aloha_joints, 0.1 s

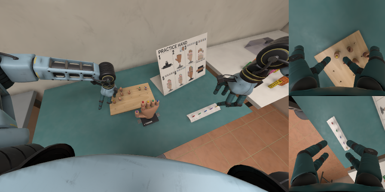R joints 116 79 -108 122 -82 94 -135, 390 -318 201, 0 0 -100, 100 -4 0, 45, tips 19 -31 131, 19 31 131, -19 31 131, -19 -31 131. L joints 106 50 -124 117 -99 78 57, 420 251 71, 4 25 -97, 99 -15 0, 112, tips 19 84 122, 19 -84 122, -19 -24 131, -19 24 131. Torso joints 660. Base. Camera 124 7 568, 55 6 -83, 10 -99 0
[1.855, 0.877, -2.169, 2.036, -1.723, 1.367, 0.997, 1.00, 0.019, 0.084, 0.122, 0.019, -0.084, 0.122, -0.019, -0.024, 0.131, -0.019, 0.024, 0.131, 2.026, 1.382, -1.877, 2.127, -1.430, 1.644, -2.361, 0.41, 0.019, -0.031, 0.131, 0.019, 0.031, 0.131, -0.019, 0.031, 0.131, -0.019, -0.031, 0.131, 0.660, 0.000, 0.000, 0.000]

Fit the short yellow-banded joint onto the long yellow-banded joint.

[1.833, 0.870, -2.178, 2.025, -1.741, 1.348, 1.004, 1.00, 0.019, 0.084, 0.122, 0.019, -0.083, 0.122, -0.019, -0.024, 0.131, -0.019, 0.024, 0.131, 2.026, 1.382, -1.877, 2.127, -1.430, 1.644, -2.361, 0.41, 0.019, -0.031, 0.131, 0.019, 0.032, 0.131, -0.019, 0.032, 0.131, -0.019, -0.031, 0.131, 0.660, 0.000, 0.000, 0.000]
